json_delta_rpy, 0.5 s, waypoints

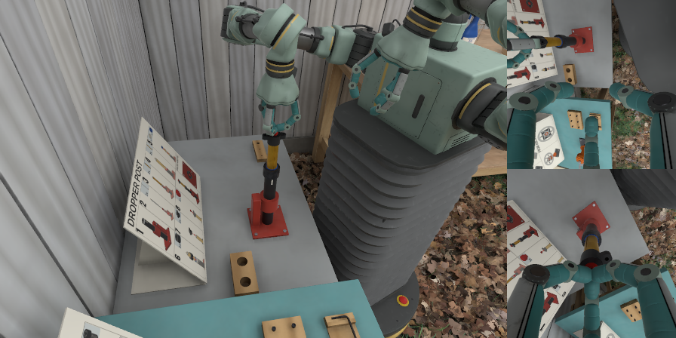R 418 -94 347, 0 0 -100, -10 100 0, 0, tips 0 -7 133, 7 4 133, -6 4 134. L 275 44 464, 24 -17 -96, -97 -9 -23, 50, tips 0 33 146, 29 -16 147, -29 -17 146. Base. Camera 797 452 799, -38 -65 -66, -87 49 3

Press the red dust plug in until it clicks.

{"right": {"position": {"x": 0.1, "y": 0.1, "z": -12.0}, "rotation": {"roll": -0.1, "pitch": 0.1, "yaw": 0.0}, "thumb": {"thumb_x": 0.0, "thumb_y": 11.1, "thumb_z": -8.3}, "index": {"index_x": -14.0, "index_y": -7.9, "index_z": -12.2}, "middle": {"middle_x": 15.1, "middle_y": -8.9, "middle_z": -13.3}}, "left": {"position": {"x": 0.1, "y": 0.1, "z": -0.1}, "index": {"index_x": 0.7, "index_y": -0.4, "index_z": -0.4}, "middle": {"middle_x": 0.3, "middle_y": 0.2, "middle_z": -0.1}}}
